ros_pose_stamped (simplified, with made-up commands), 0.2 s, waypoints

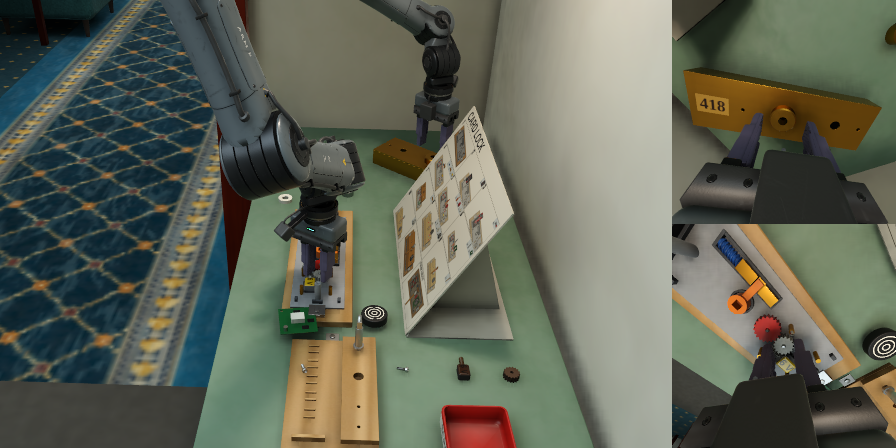R 223 -30 44, 0 1 -100, 86 -51 -1, 28. L 480 427 92, 1 0 -100, -77 64 0, 55. Base. Camera 262 -1110 849, -1 84 -54, 100 2 2
right_pose: {position: {x: 0.2226, y: -0.0301, z: 0.0439}, orientation: {x: -0.868, y: -0.497, z: 0.000, w: 0.004}}
right_gripper: {position: 0.0278}
left_pose: {position: {x: 0.4797, y: 0.4274, z: 0.0924}, orientation: {x: -0.425, y: 0.905, z: 0.000, w: 0.004}}
left_gripper: {position: 0.0546}
base: {forward: 0.0000, left: 0.0000, turn_left: 0.000}

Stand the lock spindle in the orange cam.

right_pose: {position: {x: 0.2272, y: -0.0407, z: 0.0690}, orientation: {x: -0.860, y: -0.510, z: 0.000, w: 0.004}}
left_pose: {position: {x: 0.4795, y: 0.4272, z: 0.0922}, orientation: {x: -0.425, y: 0.905, z: 0.000, w: 0.004}}
base: {forward: -0.0001, left: 0.0000, turn_left: 0.000}
